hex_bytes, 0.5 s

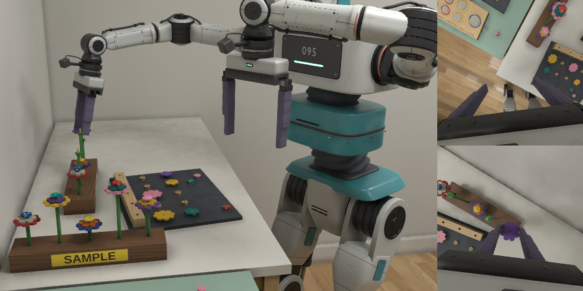R -415 449 1570, -17 98 -11, -55 0 83, 52. L 79 321 1085, 0 100 0, -75 0 66, 128. Camera 602, 0 30 95, 100 -1 0

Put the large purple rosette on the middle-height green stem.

7BE809922800800800AB0800800800800800800000
